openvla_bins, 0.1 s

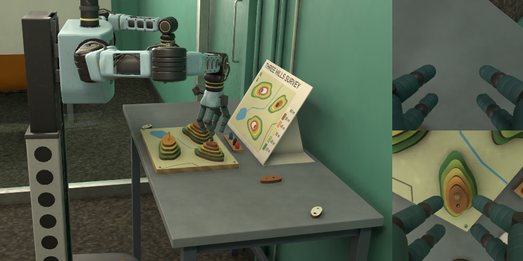R 55 -7 1744, -3 94 34, 68 -23 70, 29, tips 18 -22 131, 19 23 131, -19 23 131, -19 -22 131. L -119 -222 2246, -2 94 34, 69 -23 68, 46, tips 19 31 131, 19 -31 131, -19 -31 131, -19 30 131. Base. Camera 1521, 3 -94 -34

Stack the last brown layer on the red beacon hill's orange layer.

128 128 128 128 128 128 67 128 128 128 128 128 128 128 128 128 128 128 128 128 128 128 128 128 128 105 128 128 128 128 128 128 128 128 128 128 128 128 128 127 129
